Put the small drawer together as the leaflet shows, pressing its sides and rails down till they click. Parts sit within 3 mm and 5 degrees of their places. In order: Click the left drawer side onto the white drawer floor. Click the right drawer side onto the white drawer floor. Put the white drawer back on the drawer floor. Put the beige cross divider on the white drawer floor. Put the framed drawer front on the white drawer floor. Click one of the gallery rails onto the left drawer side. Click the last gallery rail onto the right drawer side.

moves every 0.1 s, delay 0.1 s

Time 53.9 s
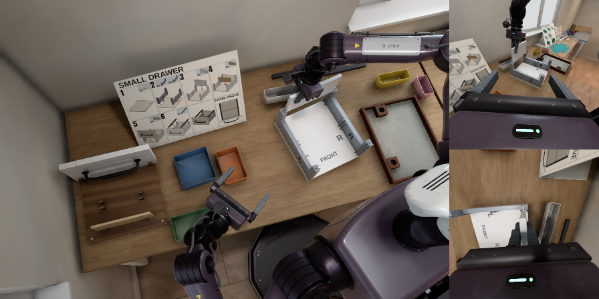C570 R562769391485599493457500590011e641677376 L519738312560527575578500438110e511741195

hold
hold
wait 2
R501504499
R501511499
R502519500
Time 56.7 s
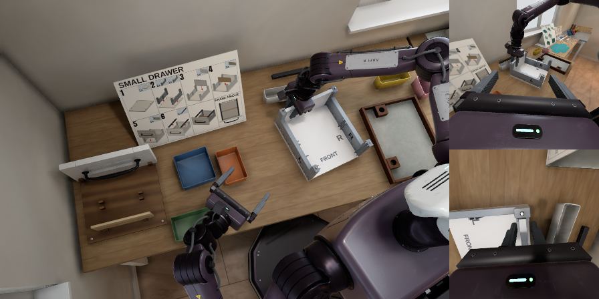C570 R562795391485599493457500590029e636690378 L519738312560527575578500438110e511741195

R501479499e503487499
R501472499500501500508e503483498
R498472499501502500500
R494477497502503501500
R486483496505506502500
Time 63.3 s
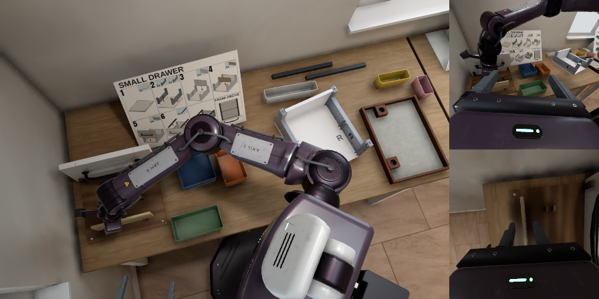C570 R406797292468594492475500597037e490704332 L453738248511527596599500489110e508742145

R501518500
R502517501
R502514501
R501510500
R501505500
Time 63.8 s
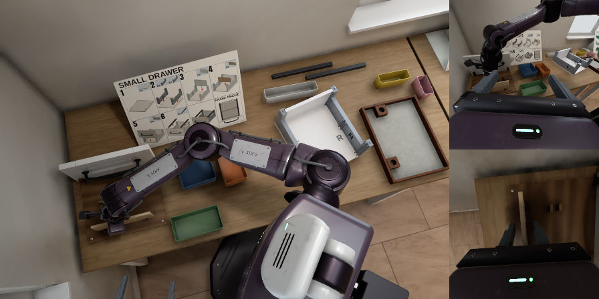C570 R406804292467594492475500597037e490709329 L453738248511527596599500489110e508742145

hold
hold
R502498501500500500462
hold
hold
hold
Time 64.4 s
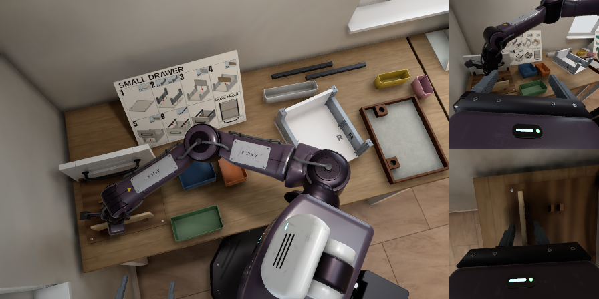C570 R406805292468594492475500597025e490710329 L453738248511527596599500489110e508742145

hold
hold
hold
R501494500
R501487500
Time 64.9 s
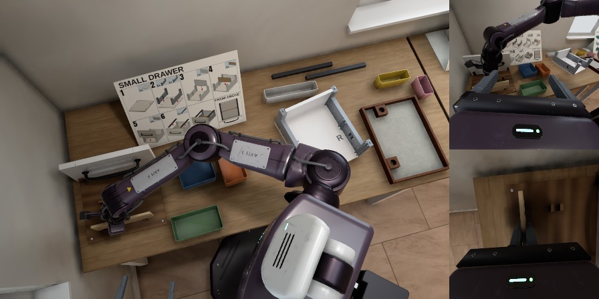C570 R406803292468594492475500597007e490709330 L453738248511527596599500489110e508742145

R502478501
R502472501
R502475500
R502484500
R501492500
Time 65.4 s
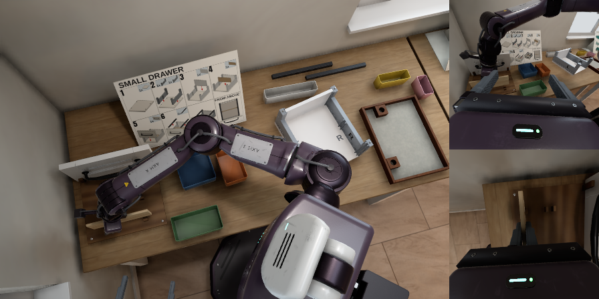C570 R406793292467594492475500597007e490703333 L454738248511527596599500489110e508742145

hold
hold
hold
R505496501500499501500
R508493502501498501500
R516492505502496500500
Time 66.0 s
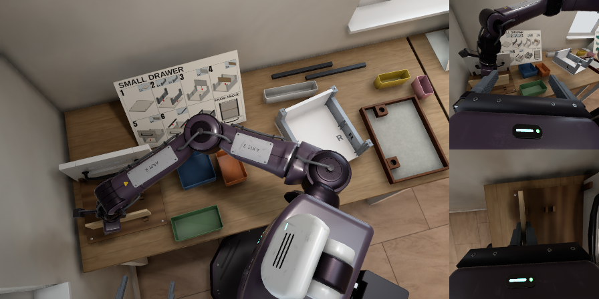C570 R407791292467594491474500597007e491702335 L453738248511527596599500489110e508742145

R527493507502493499500
R537492510503489499500
R544490512504487500500e517484531
R548490512504486500500
R548490512504486499500
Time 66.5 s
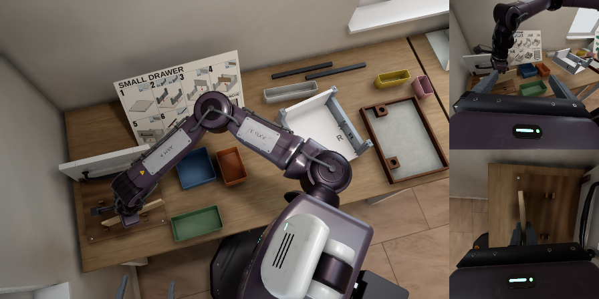C570 R427786297469595491455493589007e501695351 L454738248511527596599500489110e508742145

R548490512504486499500
R547490512504486499500
R542491511504488499500
R535493509503490499500
R524495506502493499500
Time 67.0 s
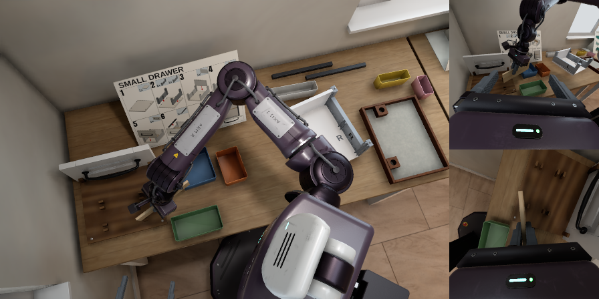C570 R451782303471595491435488575007e514689363 L454737248511527596599500489110e508742145

R514497504501496499500
R507498502501498500500
hold
hold
hold
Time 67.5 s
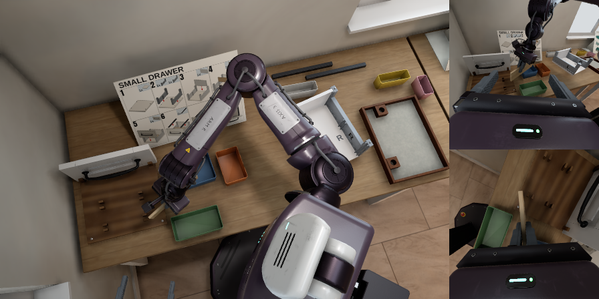C570 R454781304472596491432487572007e516688365 L453738248511527596599500489110e508742145

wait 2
B498494493
B494484482
B489473469
B485463458
B481455448
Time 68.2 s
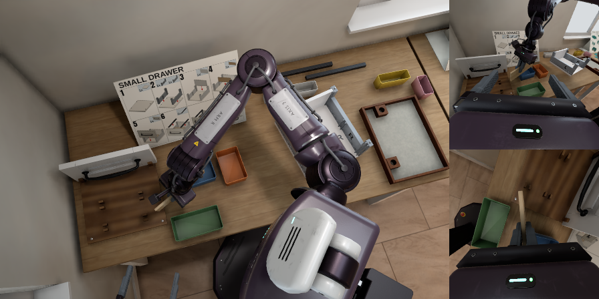C570 R465781316472596493437487577007e536688375 L460738260518527595598500482110e508742157

B478448441
B476444436
B475442433
B475443432
B476444434
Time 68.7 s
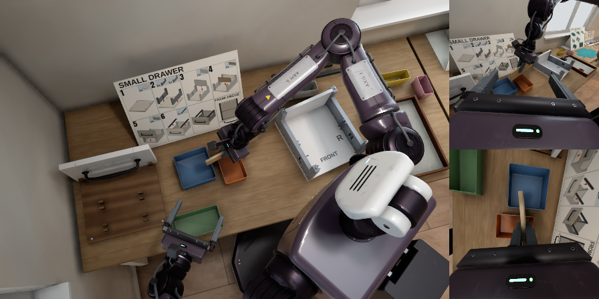C570 R511781353471596500457487590007e595688394 L493738301540527588591500459110e515742189

B478448439
B480454447
B484462456
B488471466
B493481478
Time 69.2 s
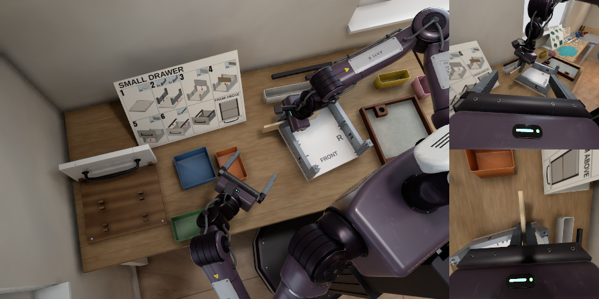C570 R559781376471595506478487597007e642688398 L531737329558527577580500440110e525742212

B497492491
hold
hold
hold
hold
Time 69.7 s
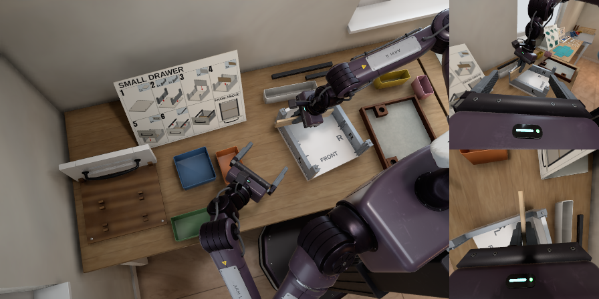C570 R561781377472596507479487597007e646688397 L532738330559527576579500439110e526742214

hold
hold
hold
hold
hold
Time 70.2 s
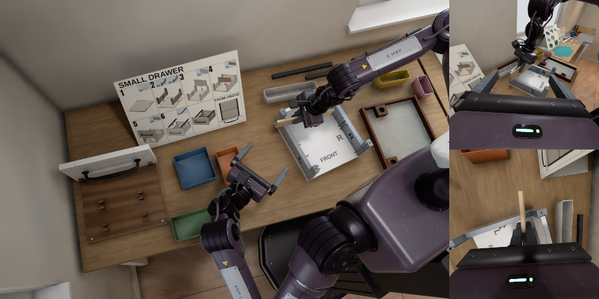C570 R562781377472596507479487597007e646688397 L533738330559527576579500439110e526742214

R506499498499498500500
R513498495498496500500
R522496492496494501500
R530496488494491501500
R535496486492489502500
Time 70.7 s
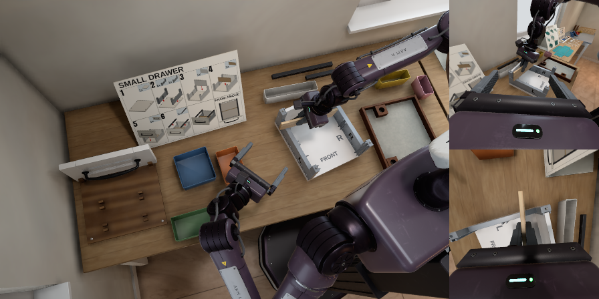C570 R569780375471596500472491596007e657688398 L533738330559527576579500439110e526742214

R535497486492489502500
R528502490494491502500
R518509493496494501500
R508512496
R503512499
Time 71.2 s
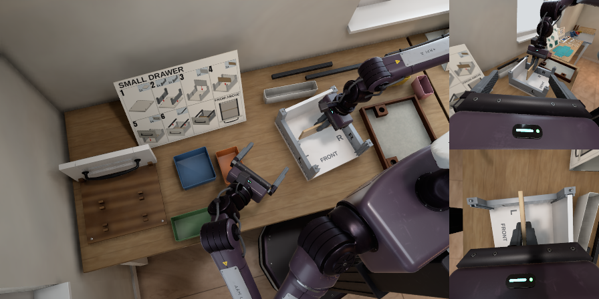C570 R583782369469594485457500590007e672691395 L533737330559527576579500439110e526742214

R501507500
R501502500
hold
hold
hold
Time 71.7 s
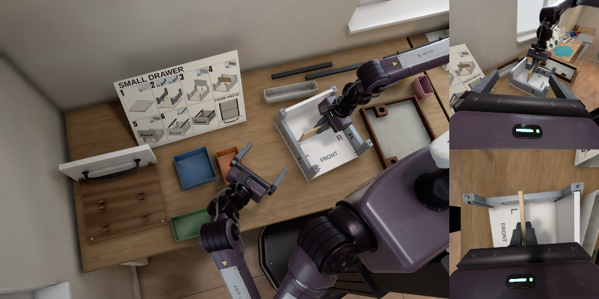C570 R583785369469594485457500591007e672692396 L533738330559527576579500439110e526742214

hold
hold
hold
R500499499
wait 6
R501501499
R502503500
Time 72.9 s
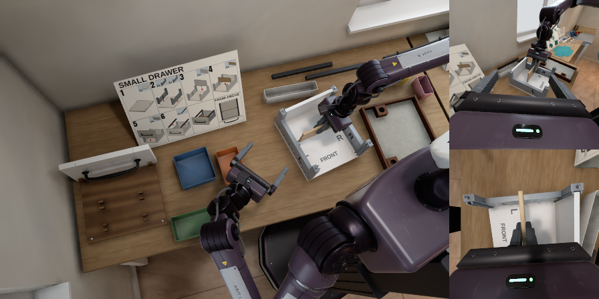C570 R583785369469594485457500591007e671692396 L533738330559527576579500439110e526742214

R502504500500499500500
R502505499
R501505499
R501504499
R501503500
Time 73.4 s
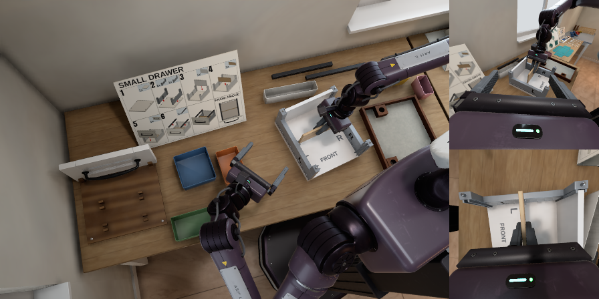C570 R583788369469594485457500590007e671694396 L533738330559527576579500439110e526742214

R501503500
hold
hold
hold
R501500499
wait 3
R501505500
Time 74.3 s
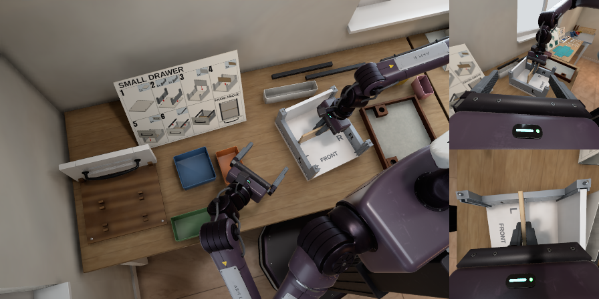C570 R583789369469594485457500590007e671694396 L533738330559527576579500439110e526742214

R501512500e494504502
R501519499e492505503
R500523499e492510501
R501521500
R501516500
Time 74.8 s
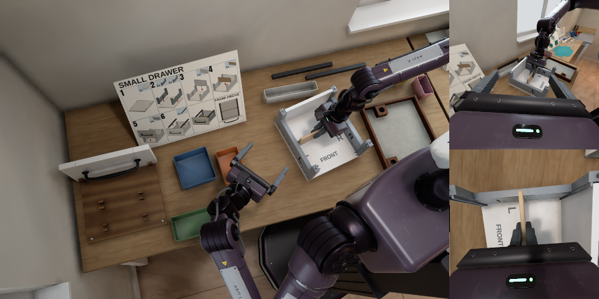C570 R583798369469594485457500590007e668698396 L533737330559527576579500439110e526741213

R501511499
R501508499
hold
R502502500
hold
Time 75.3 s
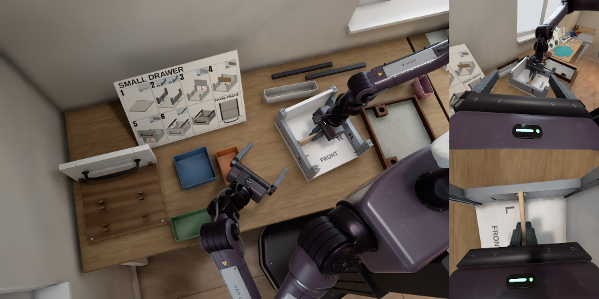C570 R583803369469594485457500590007e667700397 L533737330559527576579500439110e526741213

hold
R501499500
hold
hold
hold
R501500499500500500518
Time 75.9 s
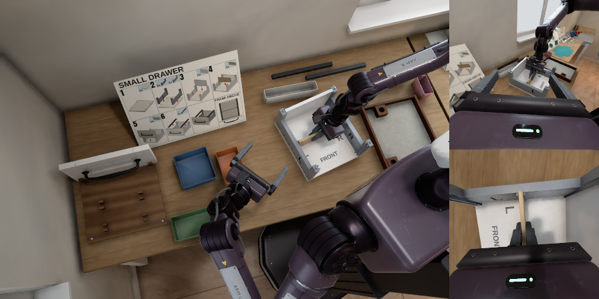C570 R583803369469594485457500590007e667700397 L533737330559527576579500439110e526741213

hold
hold
hold
hold
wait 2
R501496500 L500497500499500501500
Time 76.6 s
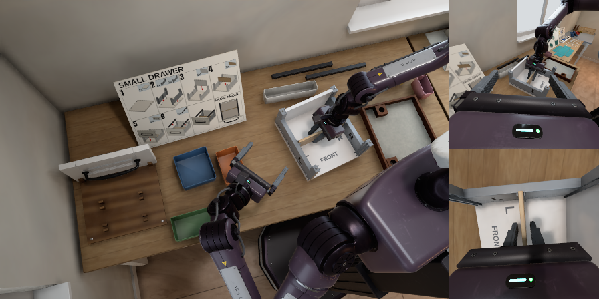C570 R583803369469594485457500590025e667700397 L533738330559527576579500439110e526741213

R501491500 L499495502496500501500
R501482500 L497490506492501502500
R501473500500500500520 L494485510489502504500
R498472503501501500500 L492482511487502505500
R494477507501503499500 L491480512485501506500
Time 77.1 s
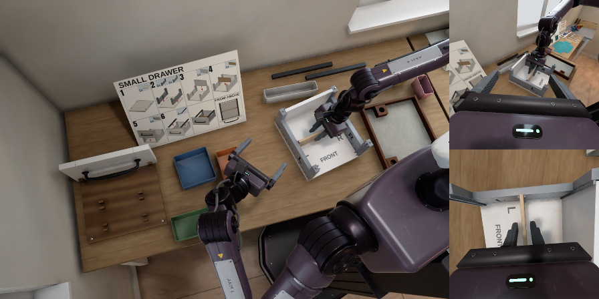C570 R583794370469594485457500590025e670696396 L530733333559540570578495438110e509732220

R487482515502507499500 L491479512484501506500
R479484524504510499500 L491479512485502505500
R473483529505512499500 L491479512485502505500
R470481533506513499500e470488503 L491478511485501506500
R469480535506514499500e469487502 L491478510485501506500
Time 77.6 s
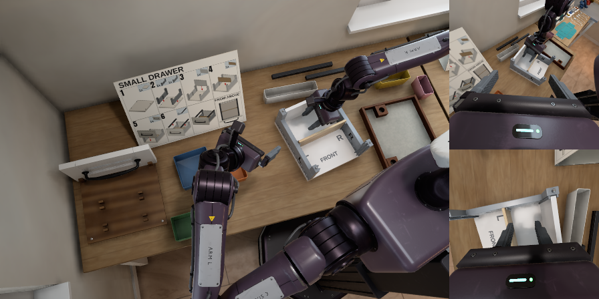C570 R571784382470595497473495596045e659690398 L524721341555565553577484438110e489691231

R469479535506514500500e468488500 L492478510485501506500
R469480534506514501500 L492479511485501506500
R470480534507514501500 L493480510486501505500
R473481532506512501500 L495484508490501504500
R477484526505511501500 L497489505494501503500
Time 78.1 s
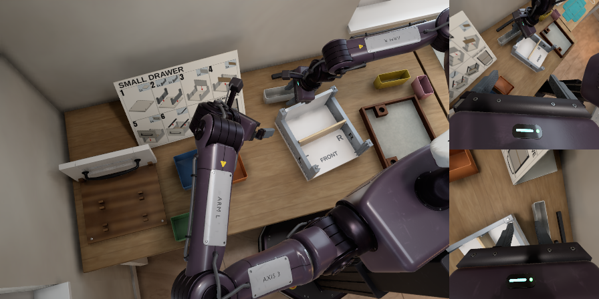C570 R554773401471594515499484599045e643685397 L519710347548582531578475443110e494657246

R483488518504508501500 L499494501497501502500
R490492511503505501500
R496495505
hold
L502499500
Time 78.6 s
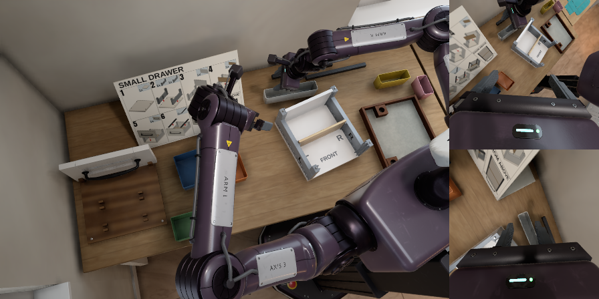C570 R546768409472593523510479597045e637684396 L518708347547584527578475443110e496654248

hold
R502500500
hold
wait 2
R502500500
hold
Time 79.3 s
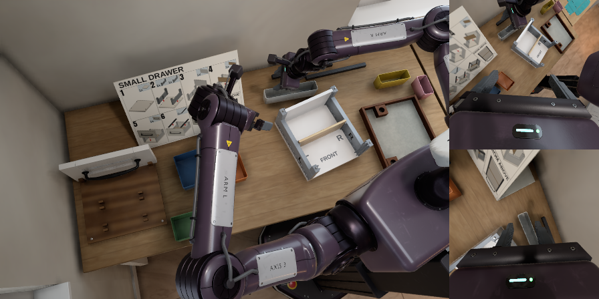C570 R547769409472593523510479597045e638684396 L518708347547584527578475443110e496654248

hold
hold
B502504505
B507512515
B513522528
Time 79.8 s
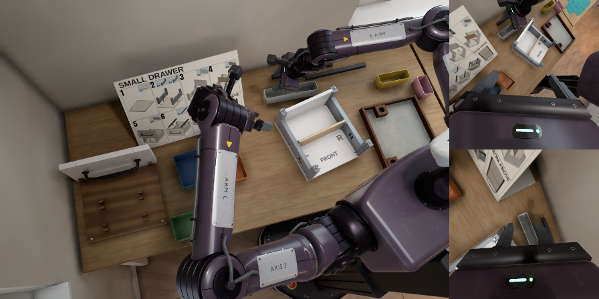C570 R543769408471593522508479597045e633684396 L516708346546584528579475445110e494654246

R496500498 B518532541
B523542552
B526549560
B528553566
L503498497500500500500 B529555569
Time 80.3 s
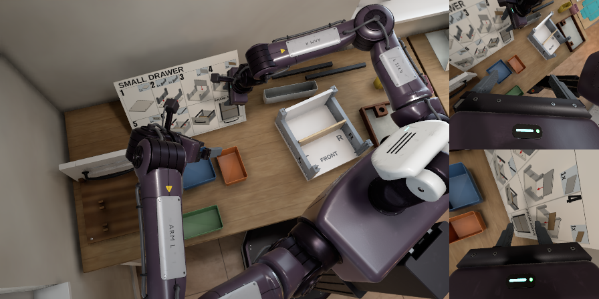C570 R483769384467593515485479597045e582684395 L471708318539584538590474464110e476654220

B529556569
B527554567
B525549562
R502499500500500501500 B523542554
B519535544
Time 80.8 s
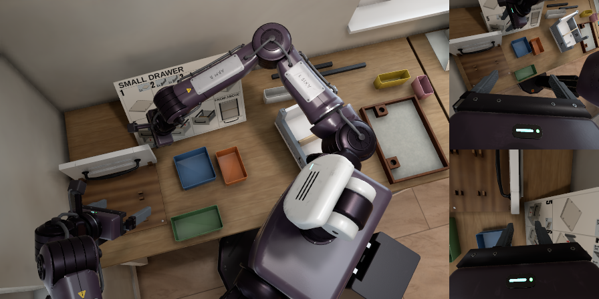C570 R435769350465593508465479591045e523684380 L437708282530584545595474485110e463654184

R505499503 B514526533
B508515519
hold
hold
hold
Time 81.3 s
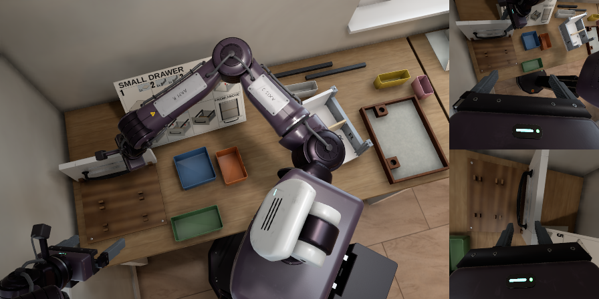C570 R424769338464593505459479589045e509684374 L430708271527584547596474491110e461654174

hold
hold
R498500497
hold
hold
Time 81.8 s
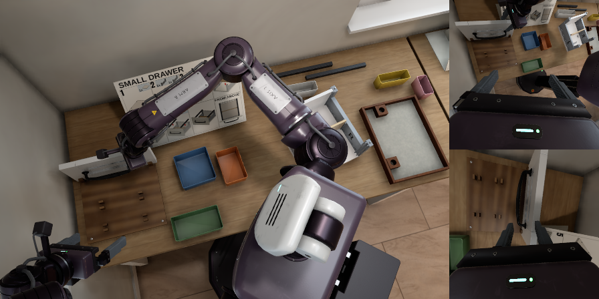C570 R423769338464593505459479589045e508684374 L430708270527584547596474491110e461654174

hold
hold
R496498501499501500500
R489497502497503500500
R479495504493505499500
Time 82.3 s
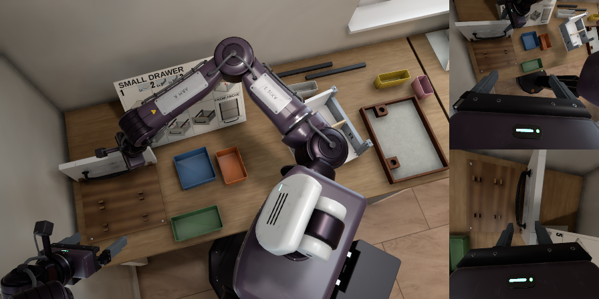C570 R421768339464593504461481590045e507684373 L430708271527584547596474491110e461654174

R470492506491507499500
R466491507490508499500
R467493507490508499500
R475501506493507499500
R485510503495504499500
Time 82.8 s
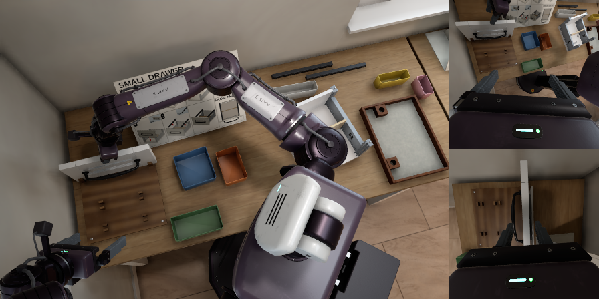C570 R403766342467594493474498596045e499687364 L430708271527584547596474491110e461654174

R494513502
R500511501
R502507500
R502503501
hold
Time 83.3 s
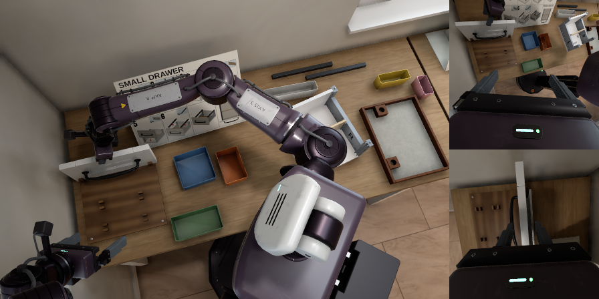C570 R401771342467594491475500597045e497691362 L430708271527584547596474491110e461654174

hold
hold
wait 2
R503499500500501500500
R503502500
R502508499
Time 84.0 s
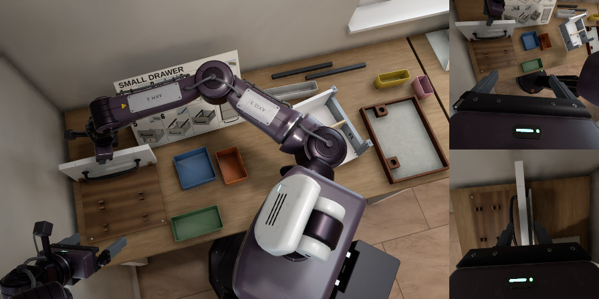C570 R402772342467594492476500597045e497691362 L430708271527584547596474491110e461654174

R502515499
R502520499
R502520501500501501500
R502517501
R502510500
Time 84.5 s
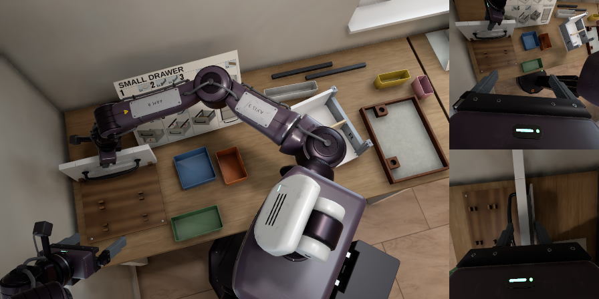C570 R402782342466594492476500597045e496696361 L430708271527584547596474491110e461654174

R502504500
hold
hold
R502499500500500500460
R502499500500500500460
R502499500500500500460
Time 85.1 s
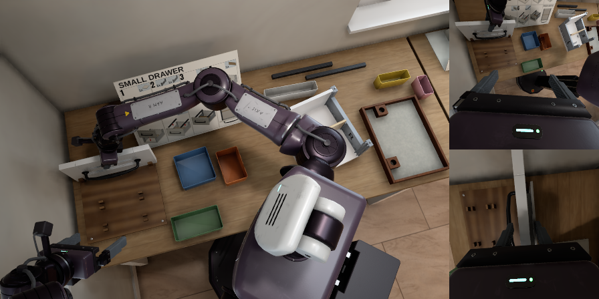C570 R402783342467594492476500597034e496697361 L430708271527584547596474491110e461654174

R502499501500500500460
R502499501500500500473
hold
R502496500
R502491500
R501481500
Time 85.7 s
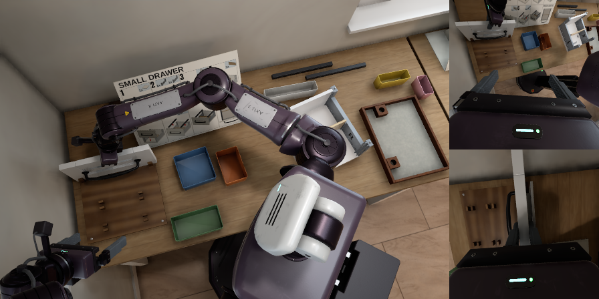C570 R402782342467594492476500597019e496697361 L430708271527584547596474491110e461654174

R501469500
R502467500
R503474500
R502485500
hold
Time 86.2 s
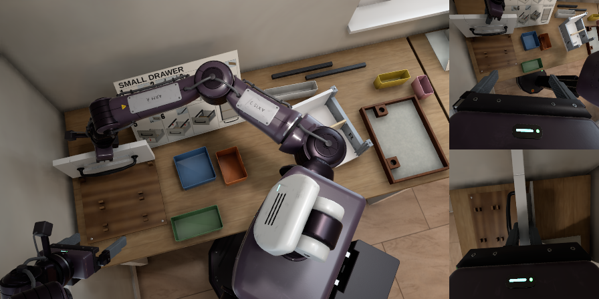C570 R402771342467594492476500597019e497690362 L430708271527584547596474491110e462654174

R501496500
hold
hold
hold
hold
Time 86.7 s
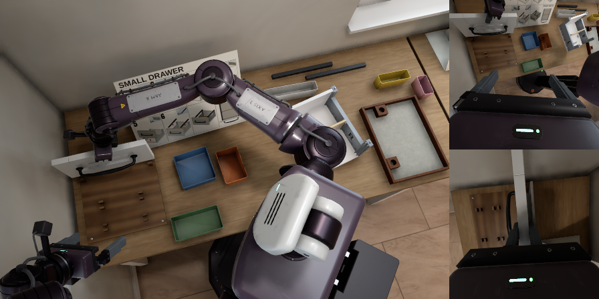C570 R401770342467594492476500597019e497690362 L430708271527584547596474491110e462654174

R503496500
hold
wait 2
R505493499500499501500
R509490496500497501500
R516488490501494500500
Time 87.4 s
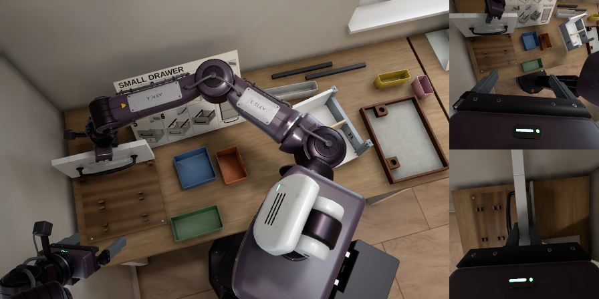C570 R402769341466594492475500597019e498689364 L430708271527584547596474491110e462654174

R525488483503492500500
R533486476503488500500
R539485473504485500500
R542484471504485500500
R543483470504485499500e511486508
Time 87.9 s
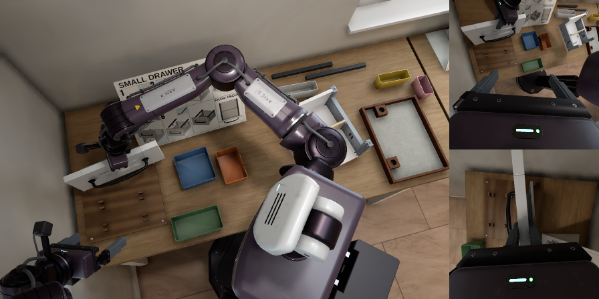C570 R420762328469594490453493588019e506684371 L430708271527584547596474491110e462654174

R542483470504484499500e509485505
R541484470504484500500e508488504
R542484470503484500500e507489503
R541484471503484500500e505489501
R537485475503486500500e503490499
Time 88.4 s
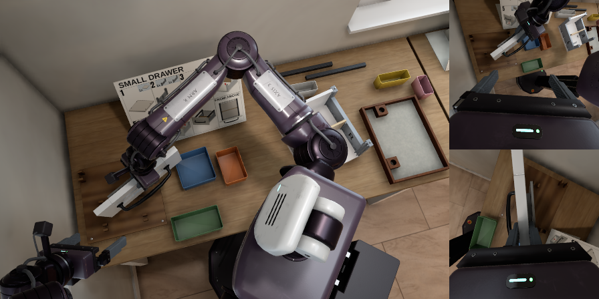C570 R442754311473595488428488569019e511677374 L430708271527584547596474491110e461654174

R531488479502489500500e501493498
R522491485502492500500e500494498
R513494491501495500500e499496498
R506495496e500498499
Re500499500
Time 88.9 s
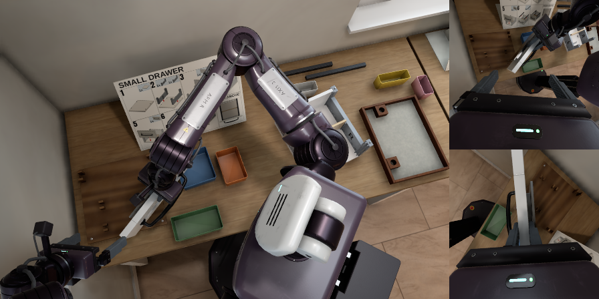C570 R452751304475596487420487558019e511674373 L430708271527584547596474491110e461654175

R502497501
hold
hold
R502497500501500501500
B499499498
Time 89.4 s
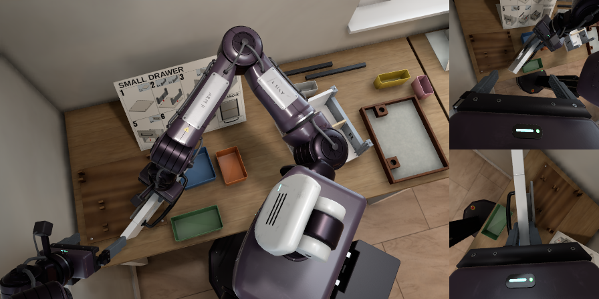C570 R452751304475596487420487558019e511674373 L430708271527584547596474491110e461654174

B496494490
B492487479
B487480468
B482474458
B478469450
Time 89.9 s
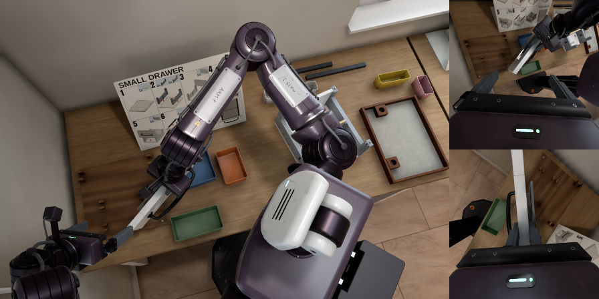C570 R465751317473596490426486565019e531674381 L440708286531584544595474482110e462653187

B475464442
B472461435
B469458430
B467456425
B466455423
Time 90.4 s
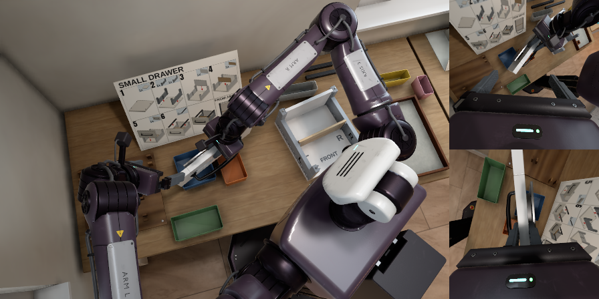C570 R502751344472596496442486580019e587674391 L471708319540584536588474461110e472654221

B466454422
B466454423
B467456426
B469458430
B472461435
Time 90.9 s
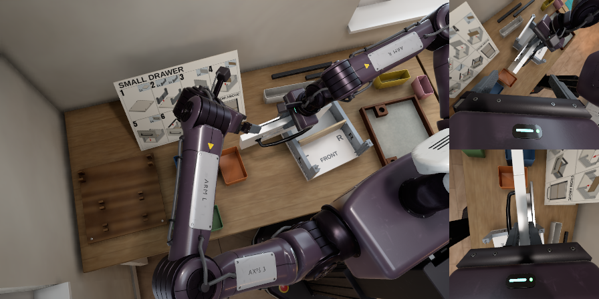C570 R564751365472596505471486595019e651674385 L526708352549584521572474435110e493654256

B475465442
B479470450
B483475459
B487481469
B491488479
